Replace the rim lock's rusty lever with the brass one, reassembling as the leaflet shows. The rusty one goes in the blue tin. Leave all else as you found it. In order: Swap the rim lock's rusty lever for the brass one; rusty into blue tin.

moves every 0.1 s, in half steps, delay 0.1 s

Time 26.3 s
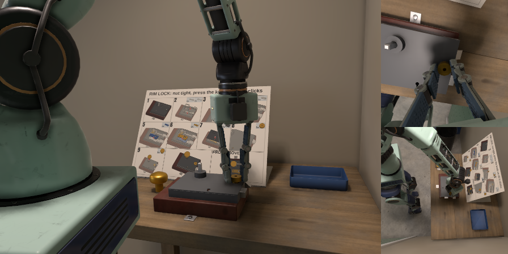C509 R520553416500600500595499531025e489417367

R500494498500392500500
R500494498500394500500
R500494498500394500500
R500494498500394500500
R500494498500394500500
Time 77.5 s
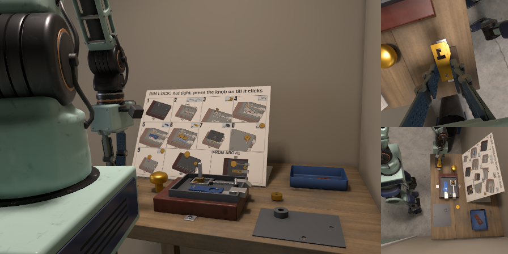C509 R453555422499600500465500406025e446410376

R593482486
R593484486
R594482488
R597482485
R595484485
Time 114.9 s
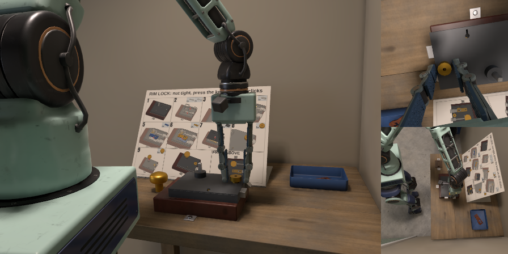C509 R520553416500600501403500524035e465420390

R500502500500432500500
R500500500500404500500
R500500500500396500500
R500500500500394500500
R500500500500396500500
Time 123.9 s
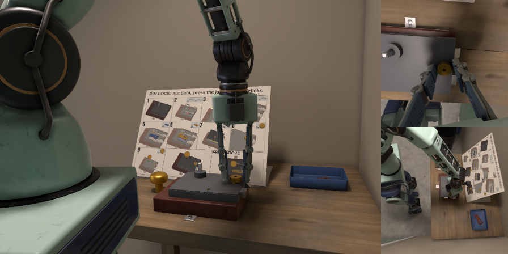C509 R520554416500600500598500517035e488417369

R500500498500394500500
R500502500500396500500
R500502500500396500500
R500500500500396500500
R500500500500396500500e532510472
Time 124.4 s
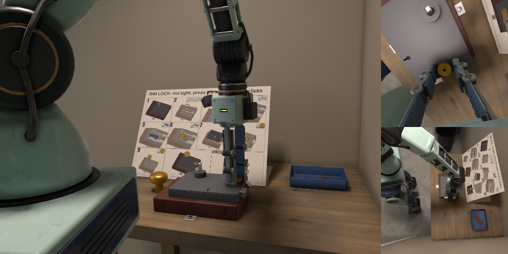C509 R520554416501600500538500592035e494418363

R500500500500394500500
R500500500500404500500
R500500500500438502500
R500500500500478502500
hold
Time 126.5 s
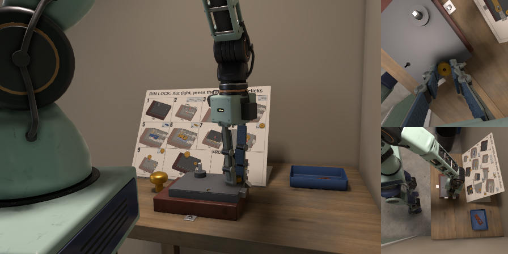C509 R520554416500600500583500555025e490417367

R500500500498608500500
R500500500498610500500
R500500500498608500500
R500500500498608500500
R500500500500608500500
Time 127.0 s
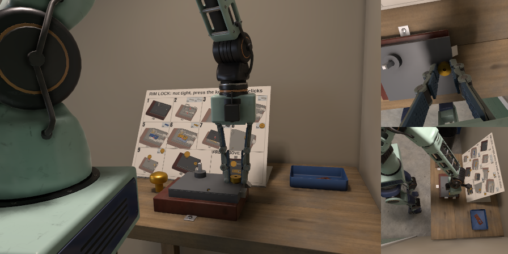C509 R520554416500600500590500457025e483417373

R500500500500610500500
R500500500500608500500
R500500500500608500500
R500500500498608500500
R500500500498610500500
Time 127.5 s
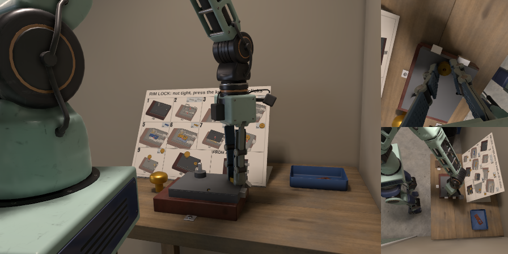C509 R520554416500600500509500400025e477417379

R500500500500608500500e479502517
R500500500498606499500
R500500500498608500500
R500500500500608500500
R500500500500610500500
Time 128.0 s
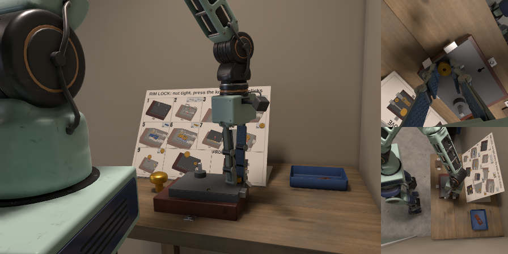C509 R520554416499600501419500441025e470418385

R500500500498602500500
R500500500498566499500
hold
R500498500500506500500
hold
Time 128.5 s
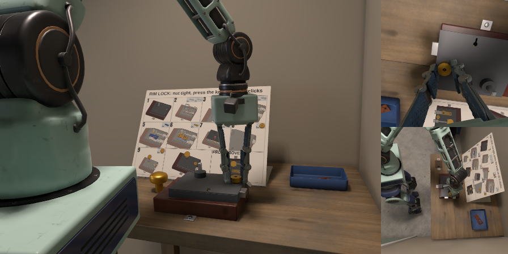C509 R520554416500600500400500495025e467420389

R500498500500502500510
R500498500500502500509
hold
hold
hold
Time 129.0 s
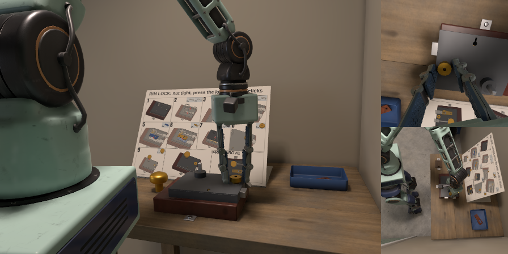C509 R520554416500600500400500495034e466420389

hold
R500494500
R500486500
R500472500
R494464501500498500508
R482464511500488500500
R468474520500476500511
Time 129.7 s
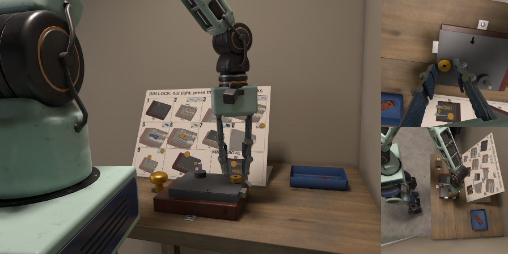C509 R519547417500600500400500494042e463416385

R446486534500462500500
R428500542500452500507
R417508549500444502500
R416510551499442502507
R416510553500442500500
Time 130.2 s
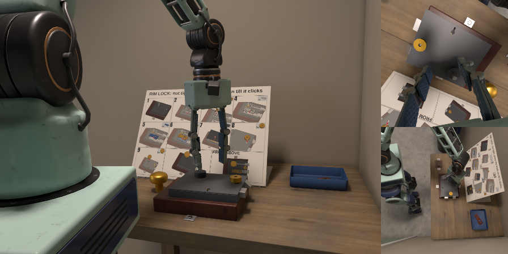C509 R501546427500600500412500453057e456415384

R414512552500442500505
R414512552500442502500
R416512551500442502500
R428516544500450502500
R442518534500460502500
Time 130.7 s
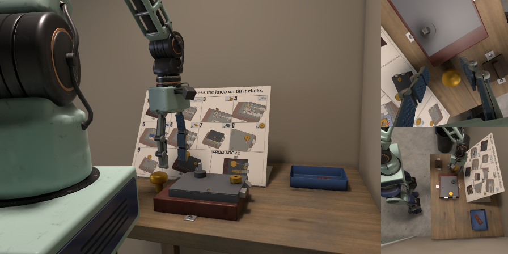C509 R478549442500600499450499413065e450417388

R464516521500476500500
R482512511502488500500
R493506504
R498502500500498502500
hold
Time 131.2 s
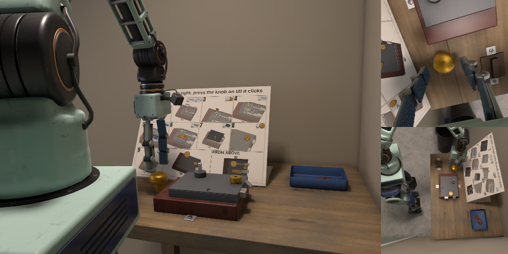C509 R471552446500600500465500406065e449419390

hold
R502506500
R502514500
R502528500502502500500
R502538500
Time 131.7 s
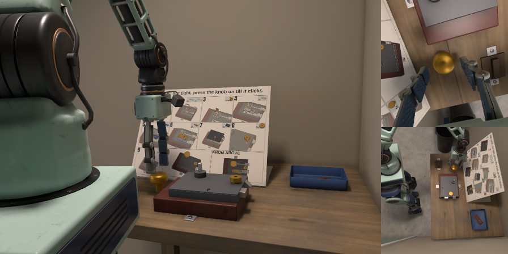C509 R471555446499600500465500406065e449420392

R500540500
R500536500e511518520
R500524500e512512514
R500512500
R498504500
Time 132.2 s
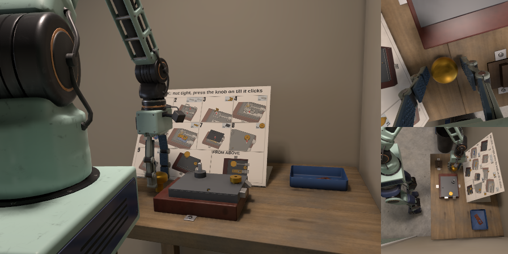C509 R472563446500600500464500407065e451424397

hold
hold
R500500500500500500469
hold
hold
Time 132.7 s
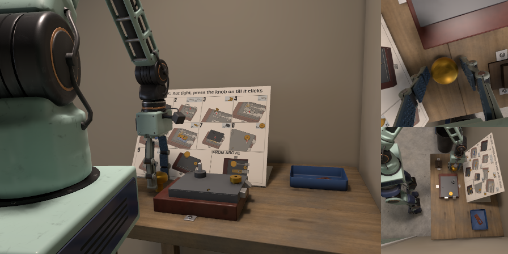C509 R471564446500600500464500407056e451424397

hold
hold
hold
hold
hold
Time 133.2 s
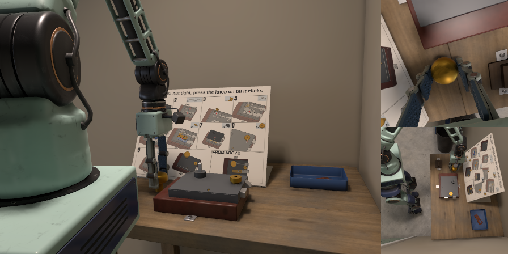C509 R471564446500600500464500407047e451424397

R500494500
R502488500
R507474496
R515462492
R529452485
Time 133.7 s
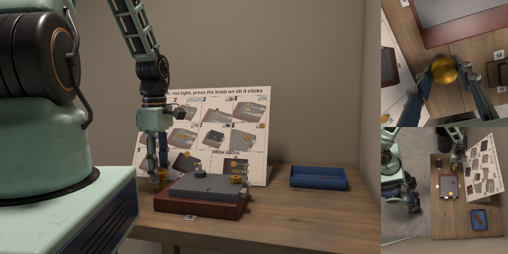C509 R473559445500600501464500407047e451421393

R544446477
R557442470
R564442466
R566442466498500499500
R564442466
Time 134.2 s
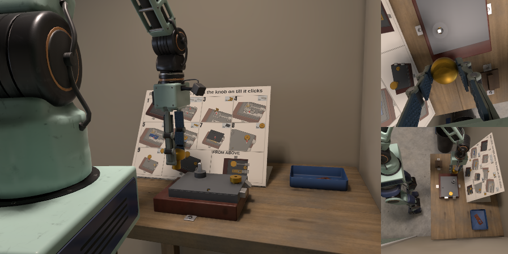C509 R488543437500600501464500407047e456413382

R558456469
R549474474
R533496484
R520510491
R509516496
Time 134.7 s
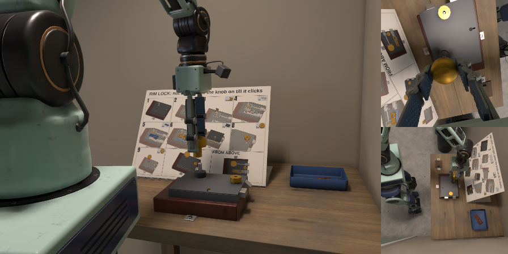C509 R499538431500600500464500407047e459411377

R503514497
R500508500
hold
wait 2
R500502500
R500504500
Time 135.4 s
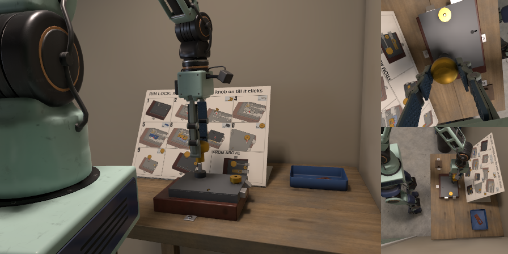C509 R500540431500600500464500407047e460412379

R498510499
R498514499
R500520500
R500522500
R500518500500500502500
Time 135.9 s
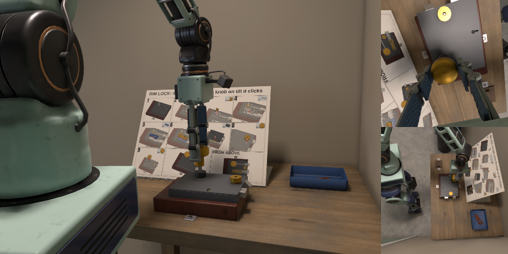C509 R500544431500600500464500407047e461414381

R500510500
R500504500
hold
hold
R500504500
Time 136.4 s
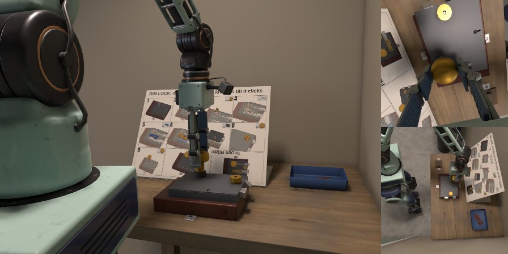C509 R499546431499600500464500407047e461414382

R500506500
R500514500
R500520500
R500526500
R500528500
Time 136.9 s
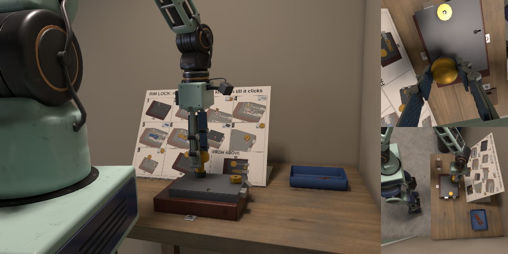C509 R500546431500600500464500407047e462414383

R500526500
R500522500
R500512500
R500504500
R500498500
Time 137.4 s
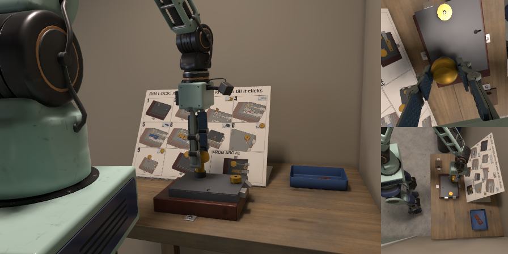C509 R500546431500600501464500407047e461414382

R500494500
hold
hold
R500496500
hold
R500498500
hold
R500500500
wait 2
R500500500498500500514
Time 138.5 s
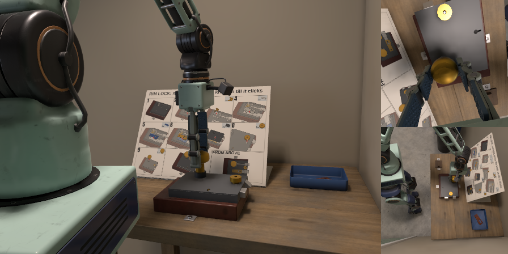C509 R500546431500600501464500407047e461414382

hold
hold
hold
hold
hold
R500494500
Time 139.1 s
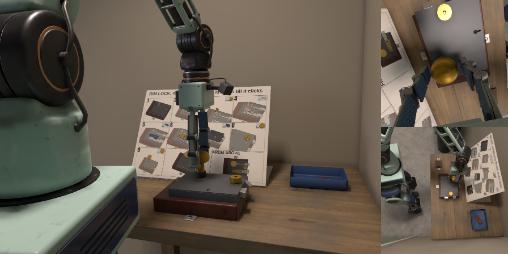C509 R500546431499600500464500407061e461414382

R500484498
R500468498
R497458497
R491450490
R486446477
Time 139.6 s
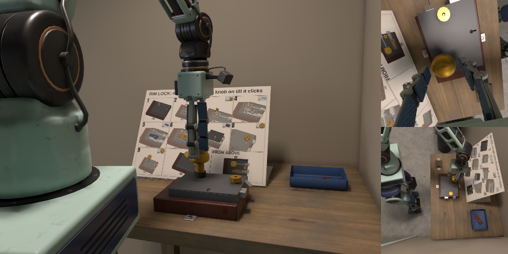C509 R499537430499600500465500407061e459411376

R476450461500500500500
R470458452
R469466448
R472476451
R479484466
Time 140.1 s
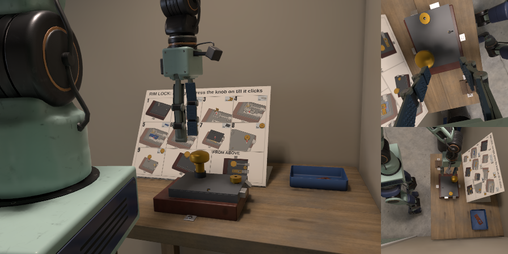C509 R491527417500600501465501406061e454404358

R487490480
R494496491
R497500497
hold
hold
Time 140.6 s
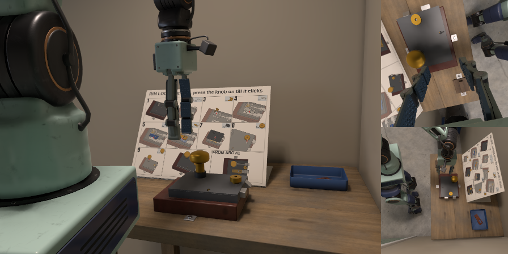C509 R489525414499600500465500406061e453403354

hold
hold
hold
hold
hold
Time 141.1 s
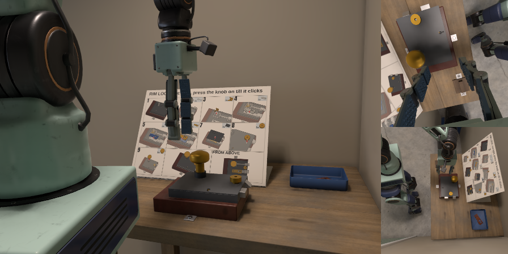C509 R489525415499600500465500407061e453403355

hold
hold
hold
hold
hold
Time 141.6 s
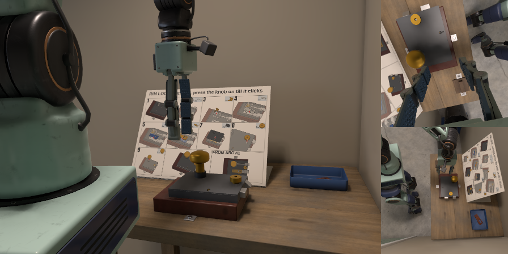C509 R489525415499600500465500407061e453403355

done
